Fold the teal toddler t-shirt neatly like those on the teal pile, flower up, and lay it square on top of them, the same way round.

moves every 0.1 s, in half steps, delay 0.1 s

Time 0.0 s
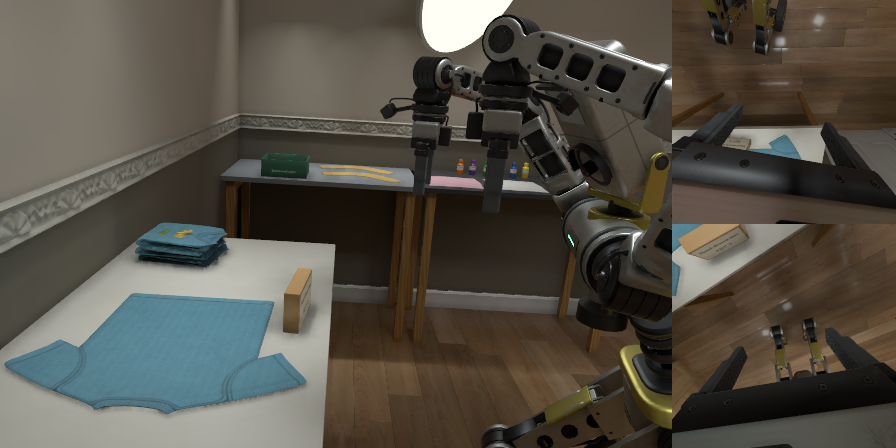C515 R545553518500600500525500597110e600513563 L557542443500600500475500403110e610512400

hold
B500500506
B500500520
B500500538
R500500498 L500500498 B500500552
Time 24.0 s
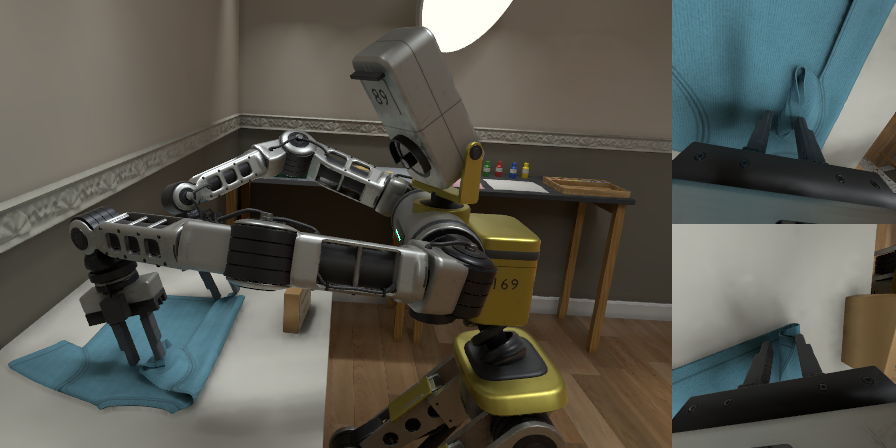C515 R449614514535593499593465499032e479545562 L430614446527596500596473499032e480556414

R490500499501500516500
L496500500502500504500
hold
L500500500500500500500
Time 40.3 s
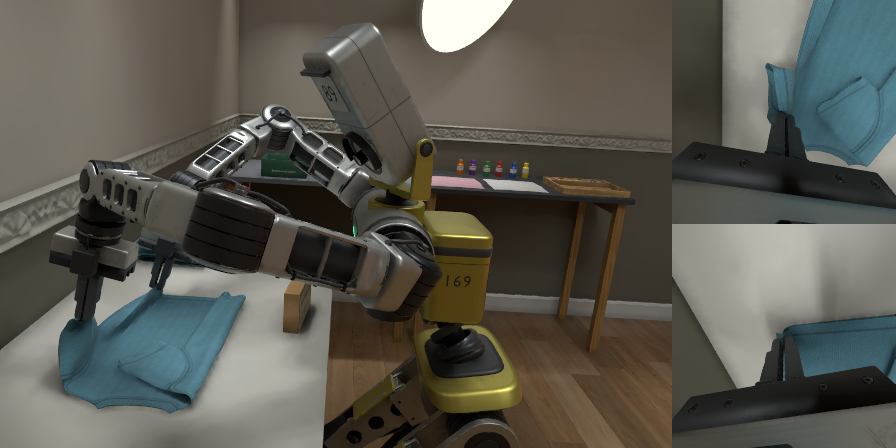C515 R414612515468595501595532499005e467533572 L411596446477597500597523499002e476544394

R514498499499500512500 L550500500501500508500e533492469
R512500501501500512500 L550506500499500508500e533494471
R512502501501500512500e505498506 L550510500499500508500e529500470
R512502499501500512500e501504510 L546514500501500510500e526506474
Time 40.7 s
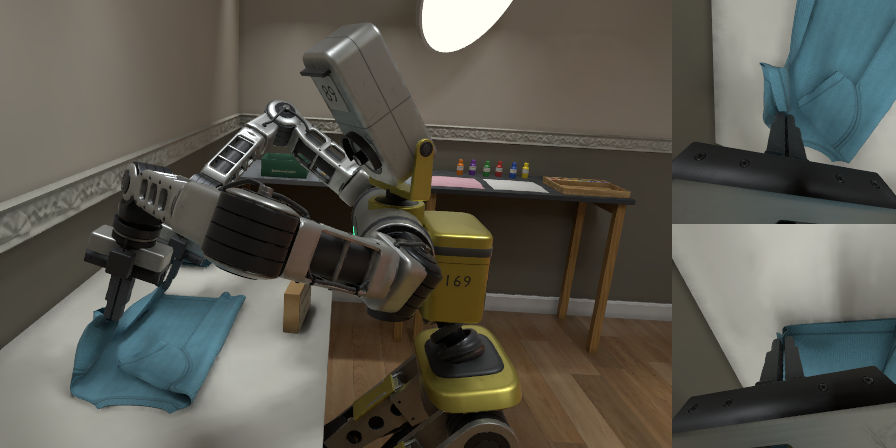C515 R417611515458591500591542499005e469531573 L422597446470595500595530499002e483543388

R512504501501500514500e501502508 L542518500501500508500
R510504501501500514500e502498502 L540522499499500508500
R510504499499500512500 L536526499499500508500
R508506499499500512500 L532528501499500508500
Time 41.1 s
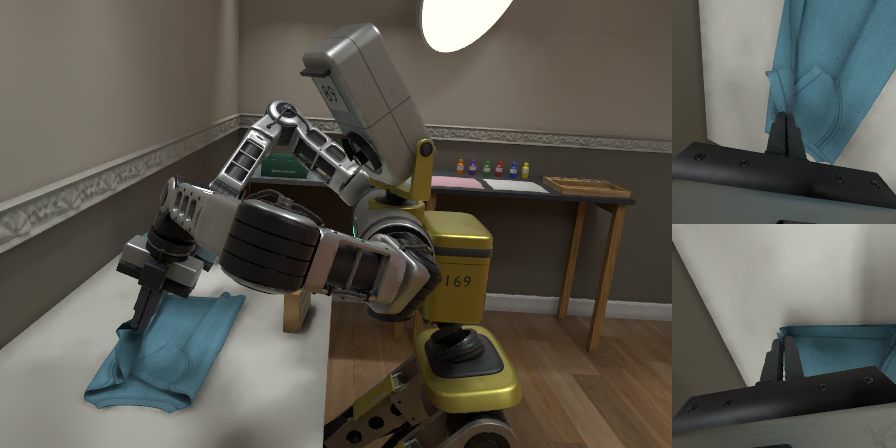C515 R419612515449586501586551499005e470530574 L431601446463593500593537499002e487545383

R508506501501500514500 L528530500501500508500
R506506501501500514500 L522534500501500510500
R504508500501500512500e494510501 L518536500499500510500
R504510500501500512500e490520505 L512536499499500510500
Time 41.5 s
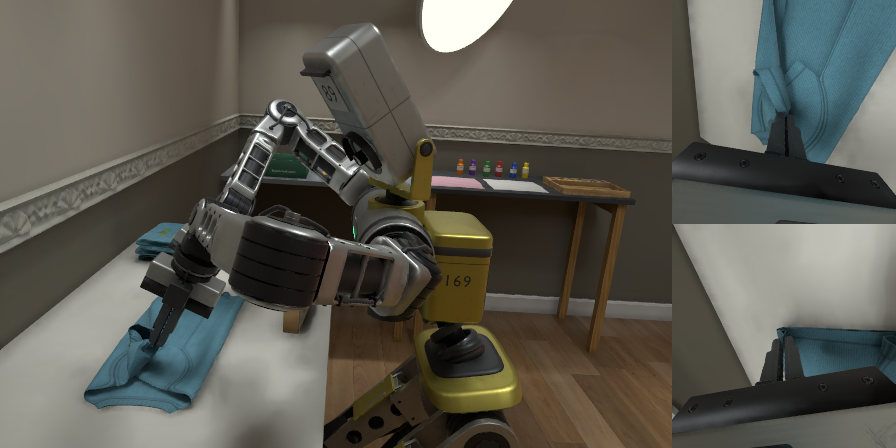C515 R421613515441581501581559500005e469531573 L437608446456590501590544500002e489548380

R502506500499500512500e490518505 L508534501499500508500
R500504498499500508500 L504520500
hold
hold
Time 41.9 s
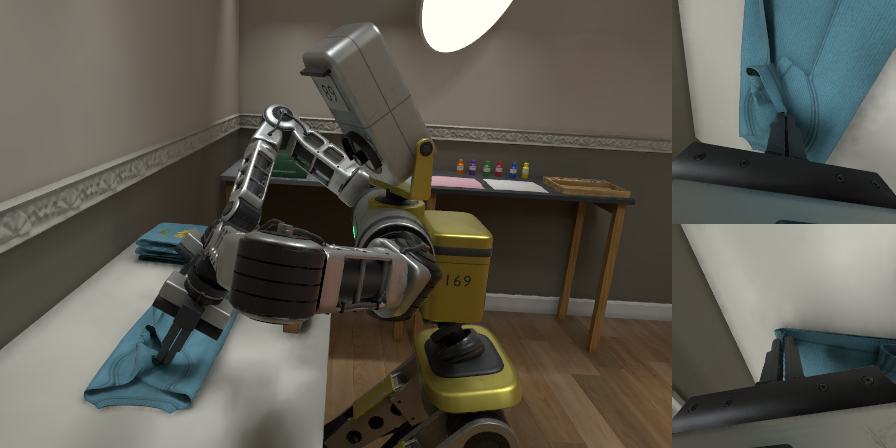C515 R421615514435576500576565499005e468533574 L438614446453588500588547499002e489550380

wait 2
L500500500
hold
R502500500
R504500500 L504500500
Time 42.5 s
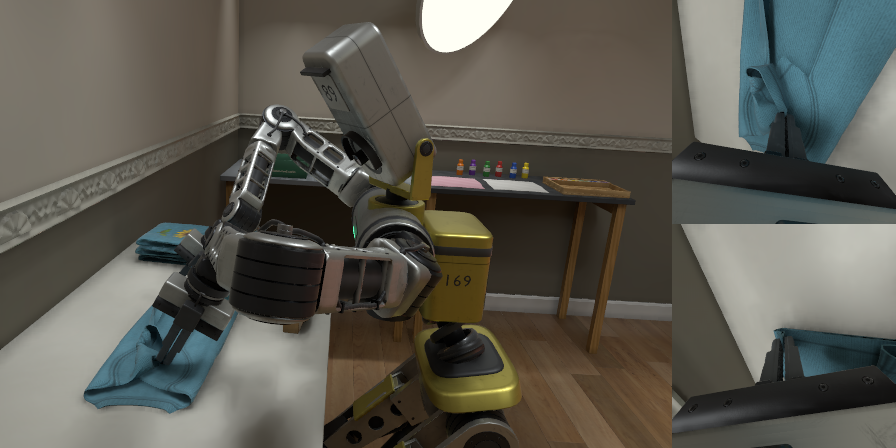C515 R422615514435576500576565499005e468533574 L438613446453588500588547499002e489550380

R508500501 L508500499500500502500
R510500501 L508500499
R508498501500500500511 L508500499500500500514
R506498501500500498500 L506500501500500496500
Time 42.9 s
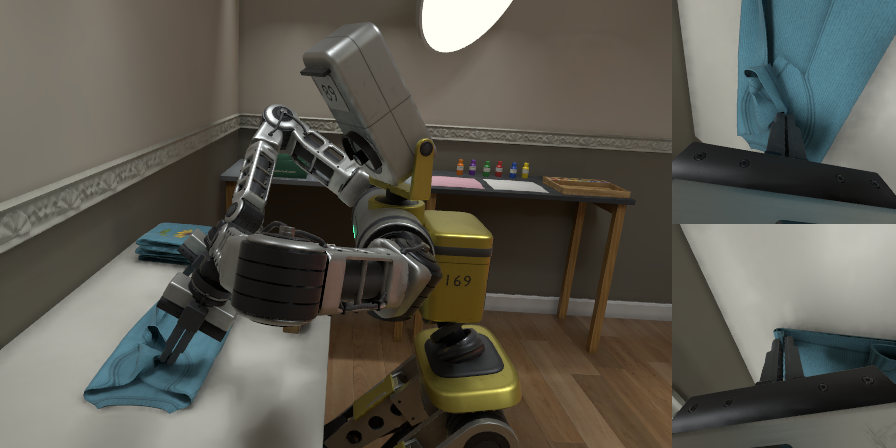C515 R423614515435576500576565500016e468533574 L440614446452588500588548499009e489551379

R504498500501500494514 L504498500501500494519
R502498500499500486500 L504498500501500492500
R504500500500500476510 L508498499499500486504
R506500501500500472500 L512498499500500482500
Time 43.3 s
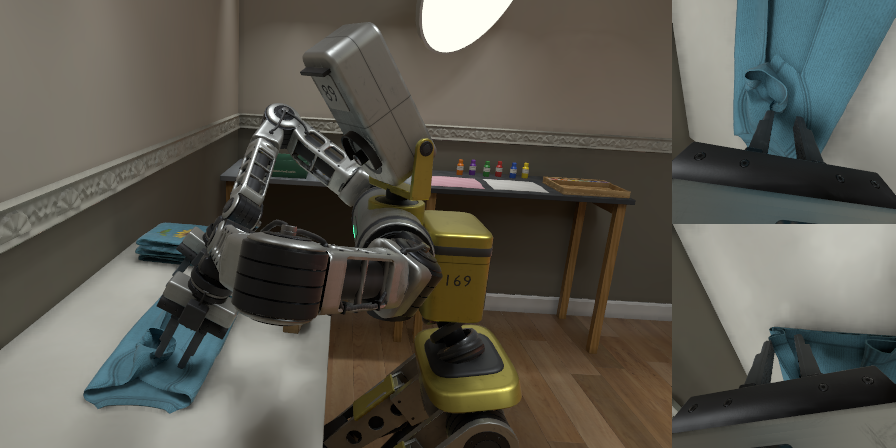C515 R424614515444583501583556499039e469532575 L441613446458591500591542499032e489550379

R510504499499500470500 L514496501500500480500
R514504499499500466500 L518496502500500478500
R518504502501500464500 L520496500500500476500
R524504500501500466500 L520494500500500476500
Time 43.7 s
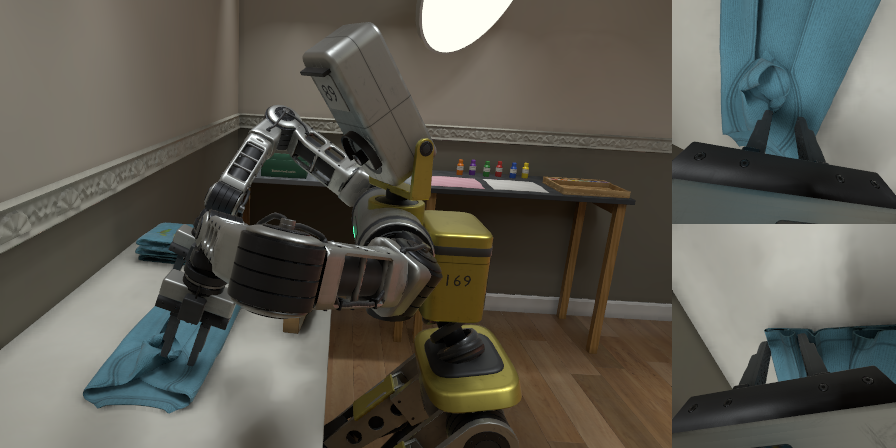C515 R427615515466594500594534499040e468534577 L445612446474597500597526499032e488549381

R528502498499500468500 L520488500500500474500e495486510
R532500499499500470500 L518482500500500474500
R534496501500500472500 L514476499500500478500
R532482501500500474500 L508472501500500480500
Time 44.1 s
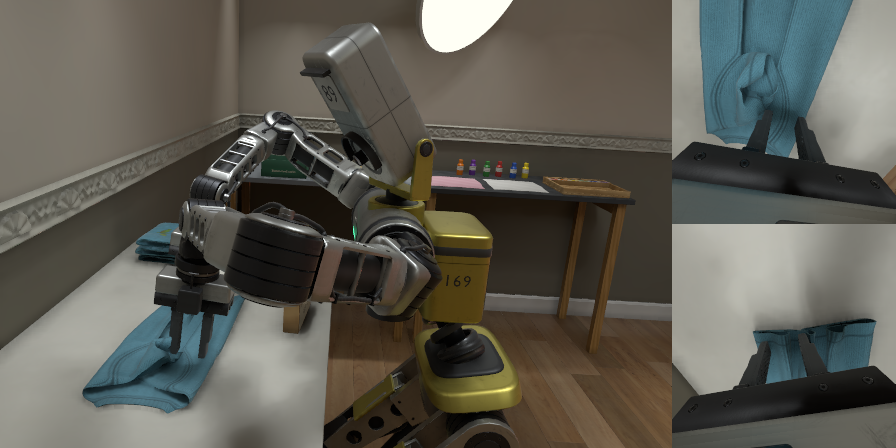C515 R434615514489599500599511499040e467537578 L449609446492600500600508499032e487546382

R528472500500500476500 L502472500499500484500
R518480500499500484500 L500482500499500490500
L500494500
R500500500 L500500500500500500500
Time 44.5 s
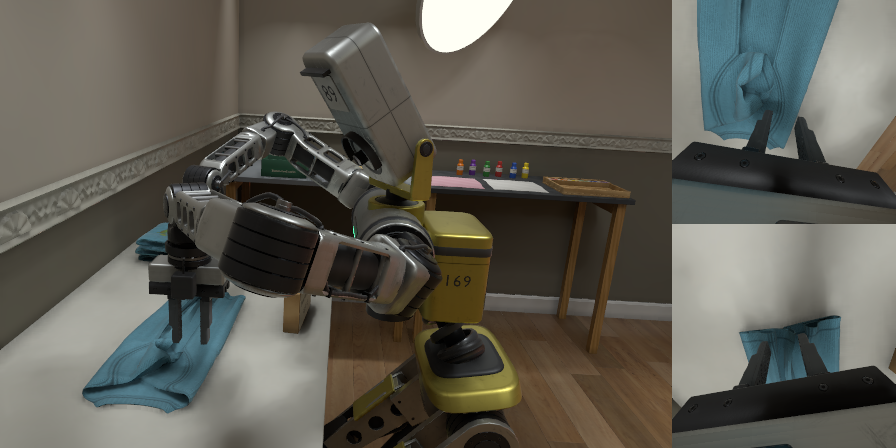C515 R438610514500600499600500499040e467538578 L449605446500600500600500499032e486545384

hold
hold
R504500494502500500530 L463498505500500500488
R509502491502500500540 L429498510500500500480
R511504493500500500532 L415502513
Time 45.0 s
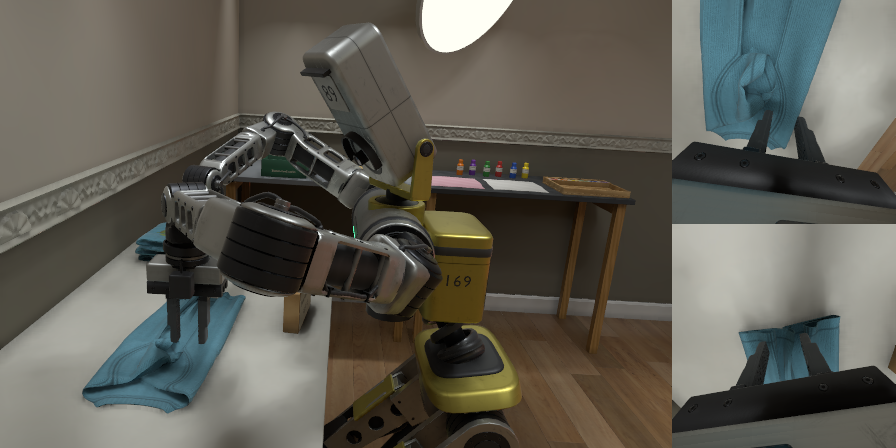C515 R439610514500600500600500499075e467537577 L444604447500600500600500499013e482545387

R510508497e502494498 L412508515e456498546
R508514499 L421518513
R504520500 L433528508
R502522500 L457534506
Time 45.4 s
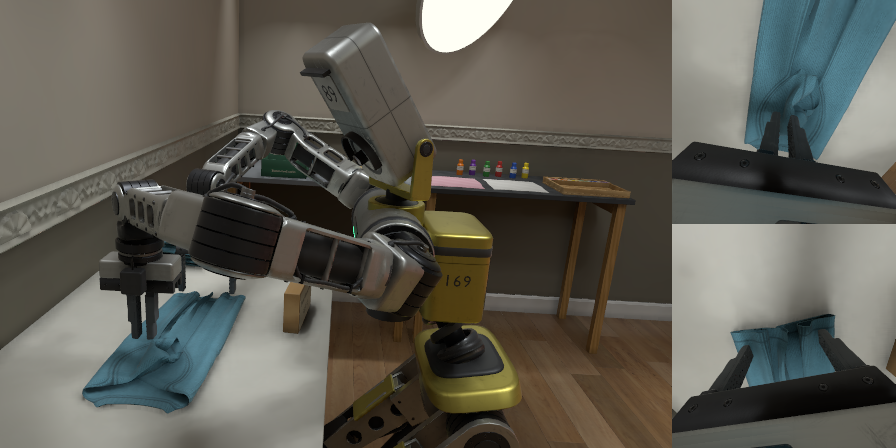C515 R440613513500600500600500499092e467537577 L426607450501600500600499499012e473546397

R500522500 L480534504
R500516500 L494526501
R500512500 L500518500
L514510497
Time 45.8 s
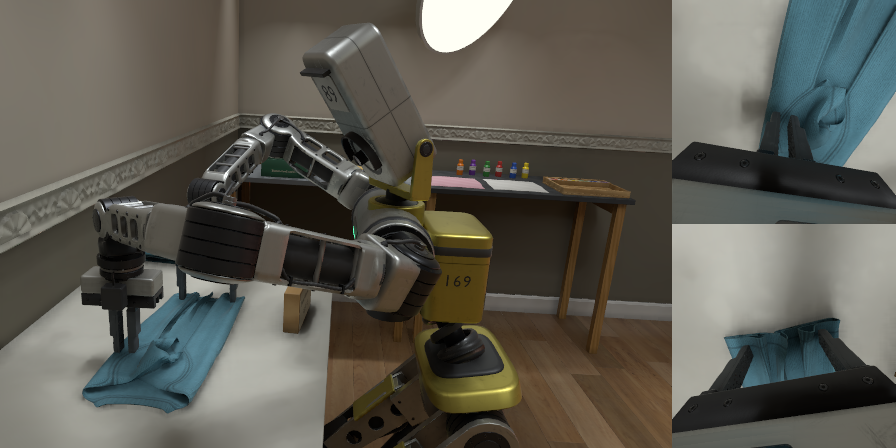C515 R440617513500600500600500499092e466539576 L422613450500600500600500499012e471549398

R500504500 L527504494
R498502500 L533500495
R496502500500500500504 L532500497
R496502500 L532500497
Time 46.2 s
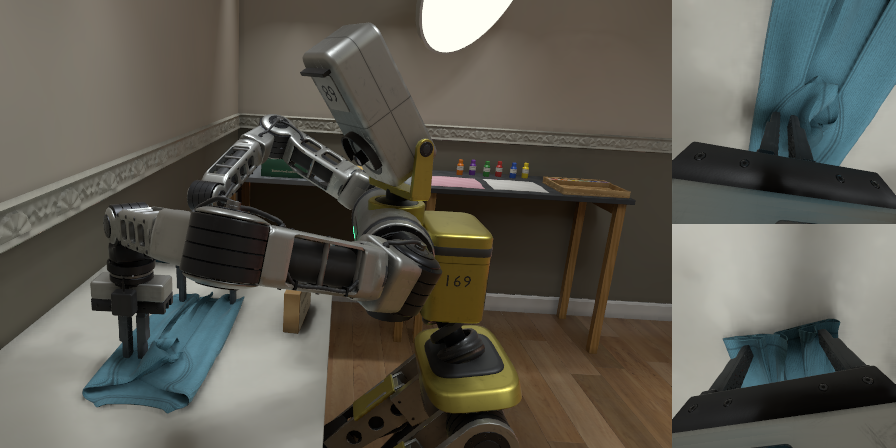C515 R440617513500600500600500499093e465539576 L428614449500600500600500499012e474549394

R496502500500500502505 L533500495
R494502499 L531500495e517492485
R494502501500500500505 L531502495
R494500501 L532502497
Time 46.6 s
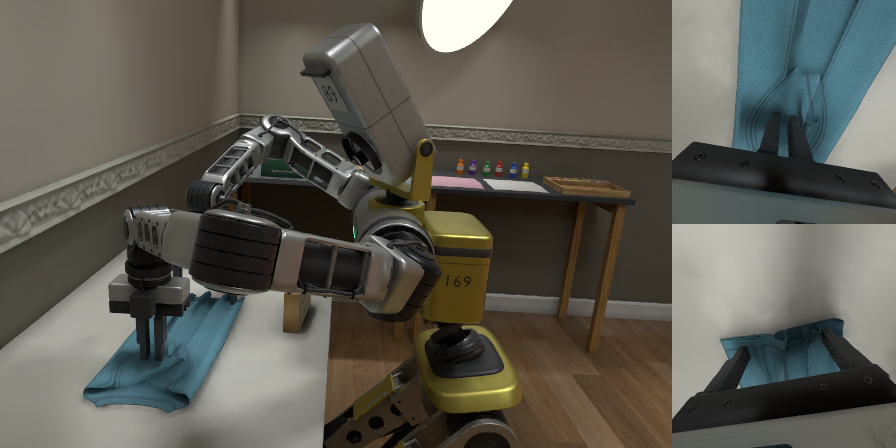C515 R439618513500600500600500499105e465539576 L435614448500600500600500499012e477548390

R496502500500500500505 L533500495
R496502500 L531500493
R496502500 L531500493
L531500495
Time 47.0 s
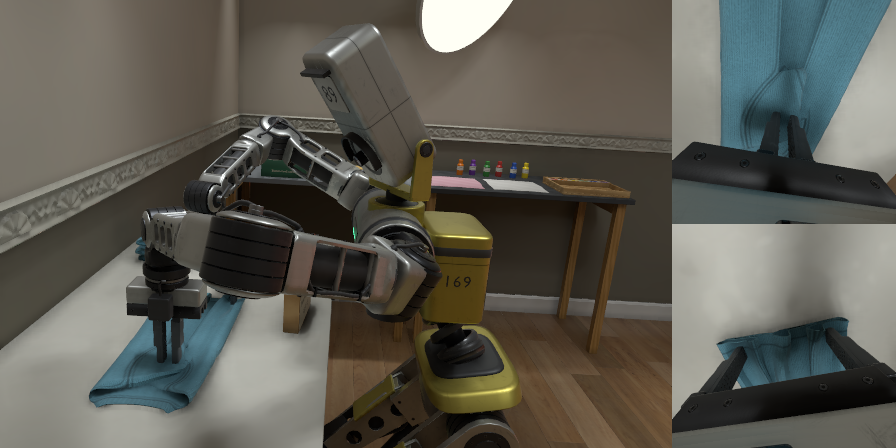C515 R438618513500600500600500499110e465540576 L442614447500600500600500499012e481548387

R498500500 L531500495
R498494502 L531500495
R500488500 L531498495
R500480500 L528490496
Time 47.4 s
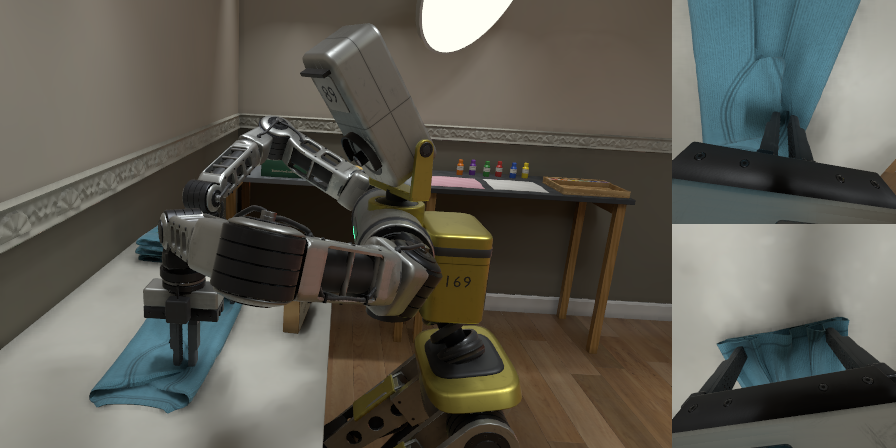C515 R438617513500600500600500499110e465539576 L448614446500600500600500499012e485548384

R500472500 L524480496500500500508
R500462500 L518466496
R500460500 L510460495e514482497
R500474500 L506472499
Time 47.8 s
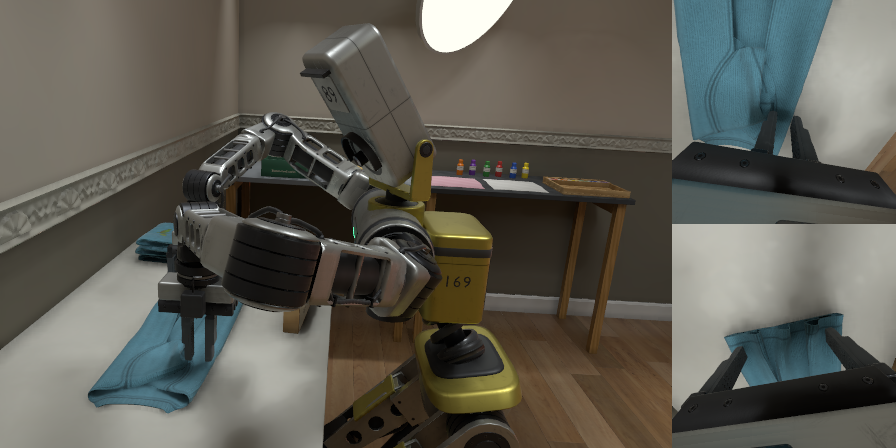C515 R438610513500600500600500499110e467536577 L453609445500600500600500499020e488546382

hold
hold
hold
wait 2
L475500486500500500530
